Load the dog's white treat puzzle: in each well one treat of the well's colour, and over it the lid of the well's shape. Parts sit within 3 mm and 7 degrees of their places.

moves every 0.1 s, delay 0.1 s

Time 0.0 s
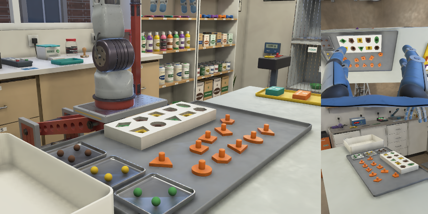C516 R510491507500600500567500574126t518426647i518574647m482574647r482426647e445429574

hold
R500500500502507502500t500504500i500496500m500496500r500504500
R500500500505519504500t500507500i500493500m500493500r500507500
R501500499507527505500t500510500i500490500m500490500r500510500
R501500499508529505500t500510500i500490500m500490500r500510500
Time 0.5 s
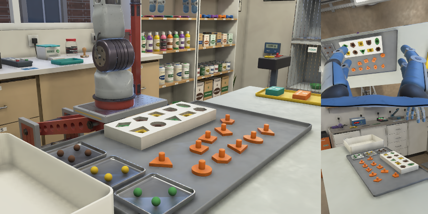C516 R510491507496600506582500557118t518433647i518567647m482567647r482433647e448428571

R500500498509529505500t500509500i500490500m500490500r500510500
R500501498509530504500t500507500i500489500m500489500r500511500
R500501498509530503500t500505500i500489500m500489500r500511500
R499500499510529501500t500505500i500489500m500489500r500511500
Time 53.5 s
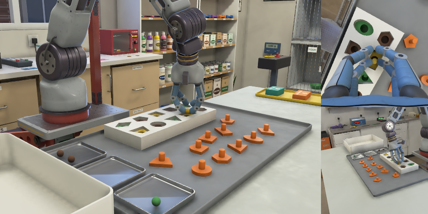C516 R522562484508594533597500477005t518490647i518510647m482512647r482488647e457439498

Rt500491500i500509500m500493493r500507493
Rt500494500m500494494r500506494
Rm500495495r500505496
Rm500496497r500504498
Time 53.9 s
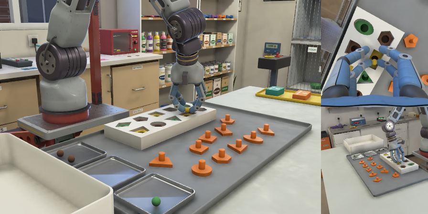C516 R521562484508594533597500477022t518481647i518519647m482513643r482487643e457439498

Rm500497499r500503499
Rm500498500r500502500
R500499500m500499501r500501500
Rm500500501r500500501
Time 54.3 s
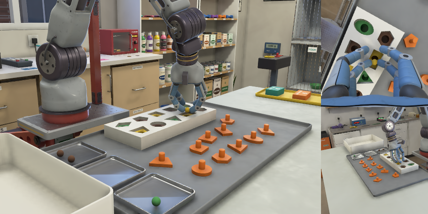C516 R521561484508594533597500477023t518481647i518519647m482514644r482486644e457439498

Rm500501501r500499501
Rm500502501r500498502
Rm500503502r500497502
Rm500504502r500496502
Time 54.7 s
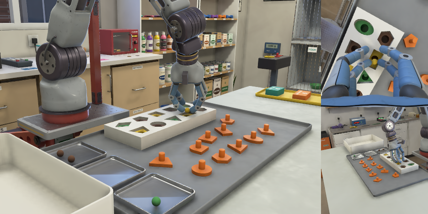C516 R521561484508594533597500477023t518481647i518519647m482516645r482484646e457439498

Rm500504501r500497501
R500499500
hold
hold
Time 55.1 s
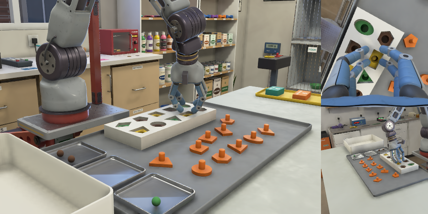C516 R521561484508594533597500477023t518481647i518519647m482519646r482481647e456439498

hold
hold
hold
hold
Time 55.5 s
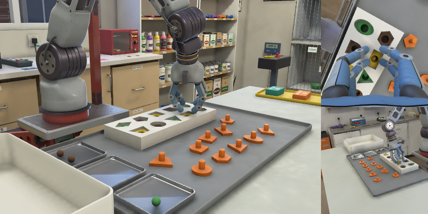C516 R521561484508594533597500477023t518481647i518519647m482519646r482481647e456439498

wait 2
R495497497
R488495491
R476495481
R465498472
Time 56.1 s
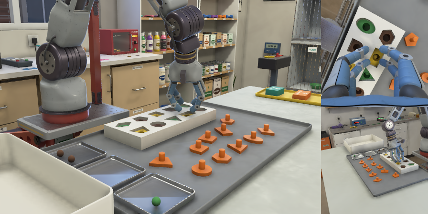C516 R518560481508594533597500477023t518481647i518519647m482519646r482481647e453437497

R457499467
R456500466
R456500466
R456500465
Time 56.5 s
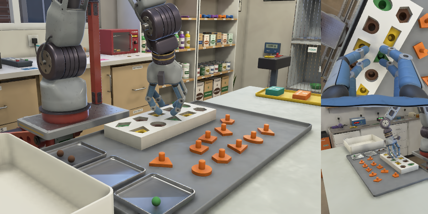C516 R501559468508594534597499477023t518481647i518519647m482519646r482481647e445436493

R455500465
R455500465
R455500465
R456500465
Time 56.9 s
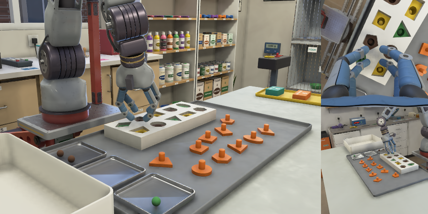C516 R482559453509594534597499477023t518481647i518519647m482519646r482481647e438436488

R456501465
R456501465
R456500465
R456500465
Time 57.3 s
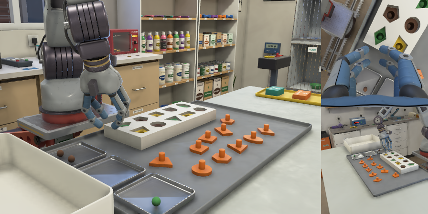C516 R463559438508594534597500477023t518481647i518519647m482519646r482481647e432437481

R457503466
R461507469
R472511479
R485513488
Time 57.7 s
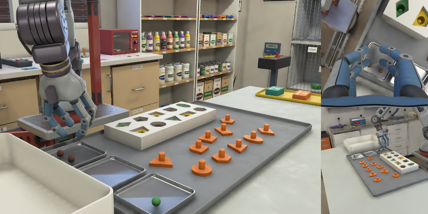C516 R446561425508594534597500477023t518481647i518519647m482519646r482481647e426441472

R494509495
hold
hold
hold
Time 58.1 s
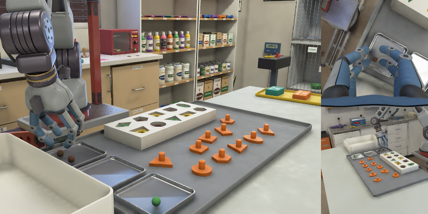C516 R444564423508594533597500477023t518481647i518519647m482519646r482481647e426442470

R501506500
R501512500
R501514500
R500511500
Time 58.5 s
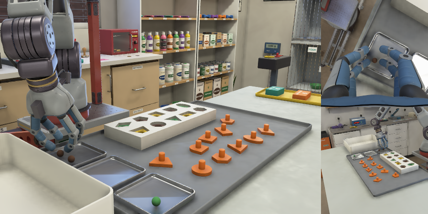C516 R444568423508594533597500477023t518481647i518519647m482519646r482481647e426443468

R500507500
hold
hold
Rt500502500i500499500r500501500
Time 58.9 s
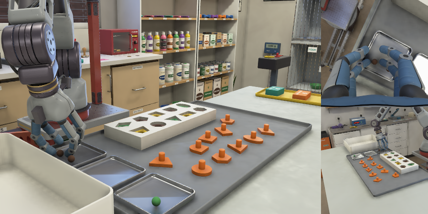C516 R444570423508594533597500477023t518481647i518519647m482519646r482481647e427444467

Rt500506500i500495500m500496501r500505500
hold
Rt500506500i500495500m500496500r500505500
Rt500505500i500495500m500494500r500505500
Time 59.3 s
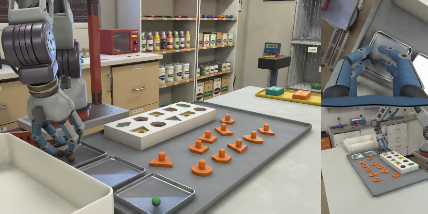C516 R444570423508594533597500477012t518487647i518515647m482516647r482485647e427444467

Ri500495500m500494500r500505500
hold
Rt500503499i500497499m500495498r500505498
Rt500501500i500498500m500495499r500504499
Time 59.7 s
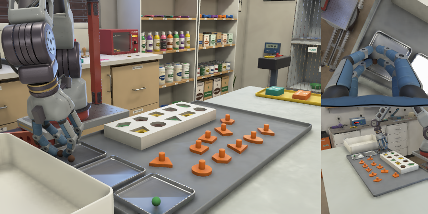C516 R444569423508594533597500477004t518491647i518510647m482514648r482487647e427444467

R500500500i500499500m500494499
R500493501t500499500m500494499r500505499
R502484503m500493498
R508477510m500493498r500507498
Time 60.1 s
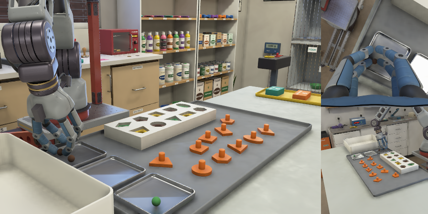C516 R444566423508594533597500477003t518491647i518510646m482513648r482487648e426442469

R517475518m500492497
R526481529r500508497
R533490535m500491496
R536497539r500509497
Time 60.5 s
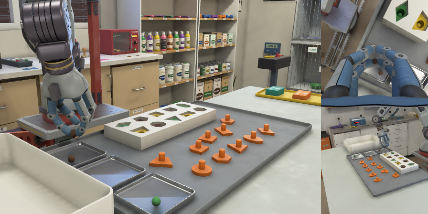C516 R454559434507594533597500477003t518491646i518510646m482513648r482487648e429437481

R536499540m500490496r500510496
R536500541m500490496
R536500540m500489496r500511496
R536500540
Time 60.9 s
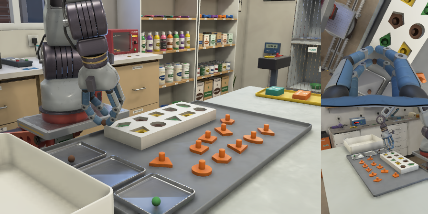C516 R469559451507594533597500477003t518491646i518510646m482512647r482487648e433434490

R536500540r500512495
R536500540m500488495
R536500539m500487495r500513495
R536499539r500513495
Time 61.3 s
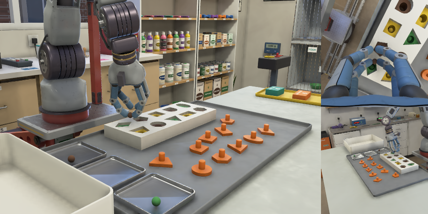C516 R484559468507594533597500477003t518491646i518510646m482512647r482488647e437433498

R536500540r500514494
R536500540m500486494
R537501539r500515494
R535502537m500485494
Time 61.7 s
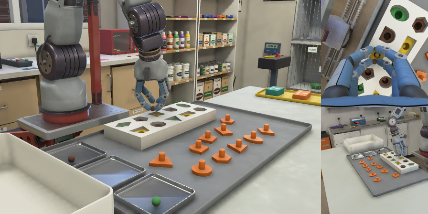C516 R499559484507594533597500477003t518491646i518510646m482512647r482488647e442433503

R531503534r500516494
R521505523m500484493
R512507512r500517493
R504506504m500483493
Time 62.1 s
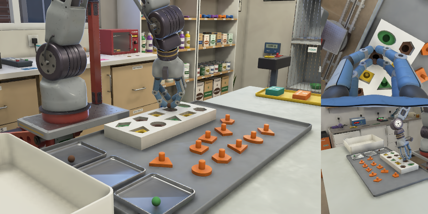C516 R509561495507594533597500477003t518491646i518510646m482512647r482488648e447434505

hold
Rm500482492r500518492
hold
Rt500498500i500502500m500484492r500516492
R501500499t500494500i500505500m500487492r500512492
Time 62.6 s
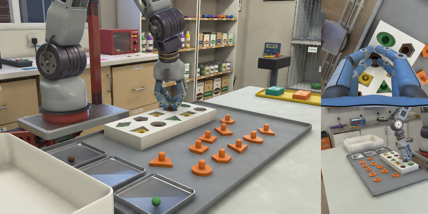C516 R509562495508594533597500477003t518491646i518510646m482512647r482488647e447434505

Rt500491500i500509500m500492493r500508493
Rt500492500i500509500m500494494r500506494
Ri500506500m500495495r500505495
Rm500496496r500504496
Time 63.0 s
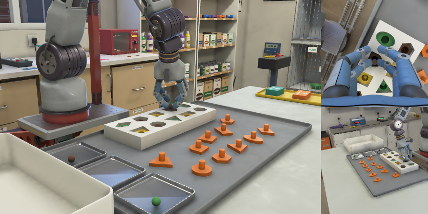C516 R509562495508594533597500477020t518482646i518518646m482513644r482487644e448434505

Rm500497498r500502498
Rm500498499r500501499
R500499500m500499500r500500501
Rm500501501r500500501
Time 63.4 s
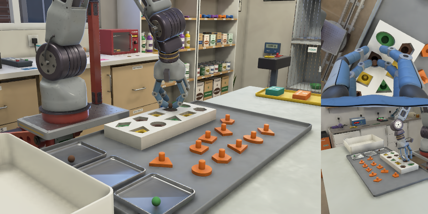C516 R509562495508594533597500477023t518481646i518519646m482513643r482486643e448434505

R500499500m500502501r500499501
Rm500503502r500499501
Rm500504502r500497502
Rm500504502r500496502
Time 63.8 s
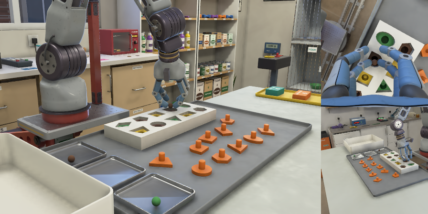C516 R509561495508594533597500477023t518481646i518519646m482516645r482485645e447434505

hold
Rm500502501
hold
hold
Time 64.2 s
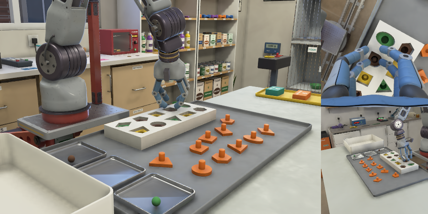C516 R509561495508594533597500477023t518481646i518519646m482519646r482482646e447434505

Rr500499500
hold
hold
hold
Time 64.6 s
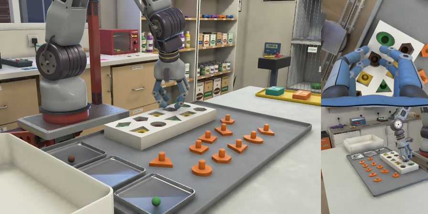C516 R509561495508594533597500477023t518481646i518519646m482519647r482481646e447434505

hold
hold
hold
hold
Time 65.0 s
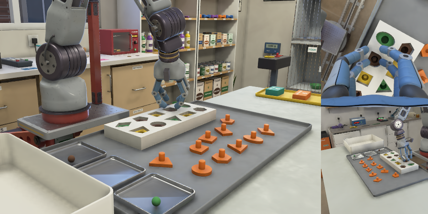C516 R509561495508594533597500477023t518481646i518519646m482519647r482481646e447434505

hold
hold
R497497495
R492494489
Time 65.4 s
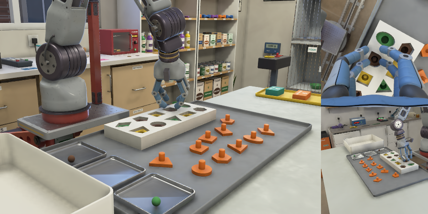C516 R509561494508594533597500477023t518481646i518519646m482519647r482481646e447434505

R482495476
R474498464
R469499456
R467499455
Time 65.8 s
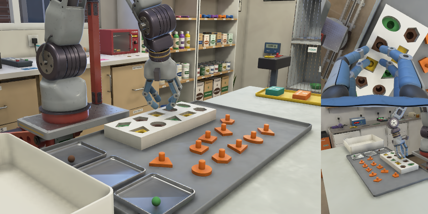C516 R499559481508594534597500477023t518481646i518519646m482519647r482481646e443433501

R467500455
R467501455
R467501454
R467500454
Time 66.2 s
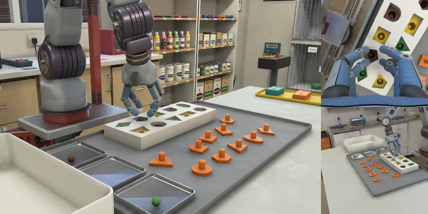C516 R486559462508594534597500477023t518481646i518519646m482519647r482481646e439434493

R467500454
R467501454
R468501455
R468500455
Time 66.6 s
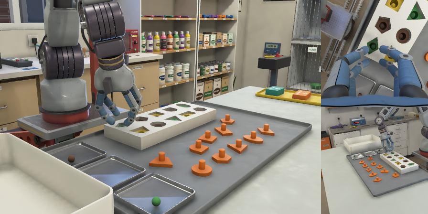C516 R472559443508594534597500477023t518481646i518519646m482519647r482481646e435437484

R467500454
R467501454
R468504456
R472506460
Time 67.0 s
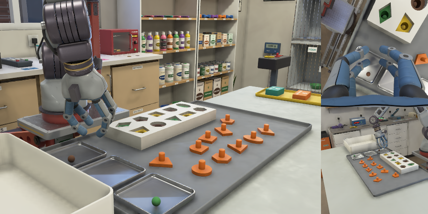C516 R458560424508594534597500477023t518481646i518519646m482519647r482481646e431441472

R480510472
R489513485
R496509494
hold
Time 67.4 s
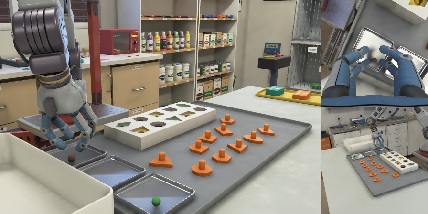C516 R452564416508594534597500477023t518481646i518519646m482519647r482481646e430445465

R500500500
hold
R500501501
R500506501
R500512501
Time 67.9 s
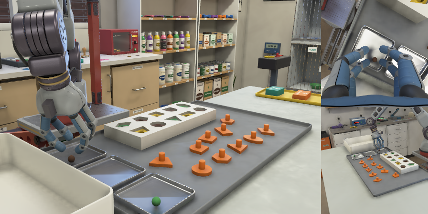C516 R452565416508594533597500477023t518481646i518519646m482519647r482481646e430445465

R500515500
R500512500
R500507500
hold
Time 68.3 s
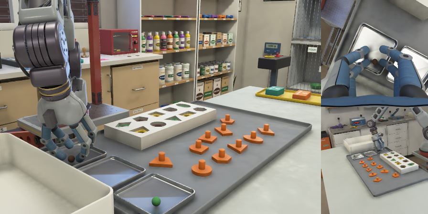C516 R452570416508594533597500477023t518481646i518519646m482519646r482481646e431447462

hold
Rt500501500i500499500m500499500
R500501499t500505500i500495500m500496500r500504500
hold
